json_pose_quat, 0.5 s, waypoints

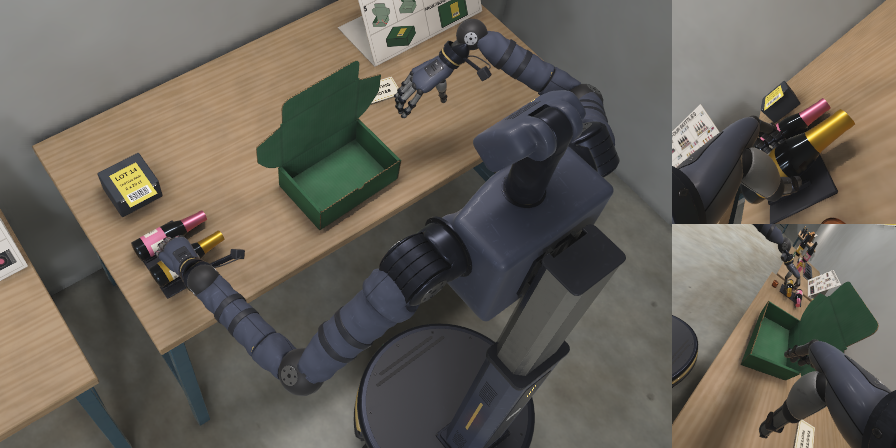R 512 -219 983, 1 3 -100, 20 98 3, 96, tips 15 -12 123, 21 106 124, 4 106 126, -12 106 122, -28 104 102. L 571 477 834, 30 -1 -95, -95 2 -31, 48, tips 17 -14 125, 20 -77 125, 3 -77 126, -12 -76 122, -27 -73 109. Base. Camera -336 769 2502, 39 -34 -86, -60 -80 4
{"right": {"position": [0.512, -0.219, 0.983], "rotation": [0.001, 0.102, 0.995, 0.014], "gripper": 0.096, "thumb": [0.015, -0.012, 0.123], "index": [0.021, 0.106, 0.124], "middle": [0.004, 0.106, 0.126], "ring": [-0.012, 0.106, 0.122], "little": [-0.028, 0.104, 0.102]}, "left": {"position": [0.571, 0.477, 0.834], "rotation": [0.107, -0.692, 0.706, -0.111], "gripper": 0.048, "thumb": [0.017, -0.014, 0.125], "index": [0.020, -0.077, 0.125], "middle": [0.003, -0.077, 0.126], "ring": [-0.012, -0.076, 0.122], "little": [-0.027, -0.073, 0.109]}, "base": [0.000, 0.000, 0.000]}

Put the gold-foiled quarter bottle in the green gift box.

{"right": {"position": [0.511, -0.219, 0.983], "rotation": [0.002, 0.102, 0.995, 0.015]}, "left": {"position": [0.560, 0.397, 0.894], "rotation": [0.110, -0.689, 0.707, -0.115], "gripper": 0.034, "thumb": [0.018, -0.052, 0.113], "index": [0.020, -0.056, 0.121], "middle": [0.004, -0.064, 0.121], "ring": [-0.013, -0.072, 0.122], "little": [-0.027, -0.072, 0.109]}}
